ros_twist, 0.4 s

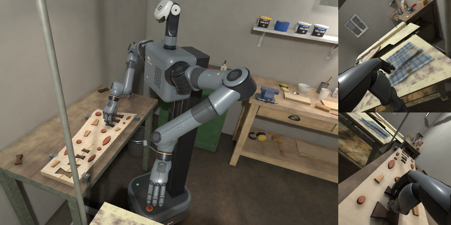R 314 -191 892, 1 1 -100, 74 67 1, 22, tips 17 27 124, 25 64 124, 6 66 124, -13 40 67. L 322 456 984, 1 0 -100, -60 -80 0, 96, tips 17 13 122, 29 -106 123, 6 -107 125, -18 -107 121. Base. Camera 610 933 1725, -46 -71 -54, -87 48 11

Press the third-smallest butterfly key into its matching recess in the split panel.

right_twist: {linear: {x: -0.010, y: -0.069, z: 0.049}, angular: {x: 0.00, y: 0.01, z: -0.26}}
right_gripper: {position: 0.037}
right_thumb: {thumb_x: 0.000, thumb_y: -0.014, thumb_z: 0.001}
right_index: {index_x: 0.003, index_y: 0.021, index_z: 0.001}
right_middle: {middle_x: 0.000, middle_y: 0.018, middle_z: 0.001}
right_ring: {ring_x: 0.000, ring_y: 0.000, ring_z: 0.000}
left_twist: {linear: {x: 0.000, y: 0.000, z: 0.000}, angular: {x: 0.00, y: 0.00, z: 0.00}}
left_gripper: {position: 0.096}
left_thumb: {thumb_x: 0.000, thumb_y: 0.000, thumb_z: 0.000}
left_index: {index_x: 0.000, index_y: 0.000, index_z: 0.000}
left_middle: {middle_x: 0.000, middle_y: 0.000, middle_z: 0.000}
left_ring: {ring_x: 0.000, ring_y: 0.000, ring_z: 0.000}
cmd_vel: {linear: {x: 0.000, y: 0.000}, angular: {z: 0.000}}
